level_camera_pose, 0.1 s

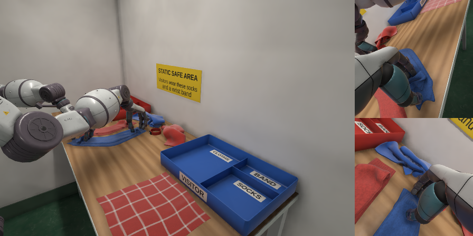R -228 451 1012, 0 100 0, 60 0 80, 44, tips 21 26 153, 30 90 155, 6 90 154. L -496 448 885, -1 100 0, -99 0 13, 52, tips 22 -22 153, 30 -94 155, 6 -94 154. Base. Camera 477, 0 36 93, 100 -1 0
R443613503500600500560500580044t500500500i500500500m500500500 L376612471499600500401500513052t500500500i500500500m500500500 B500500500

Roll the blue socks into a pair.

L375612471499600500401500510053i501500500m500499500
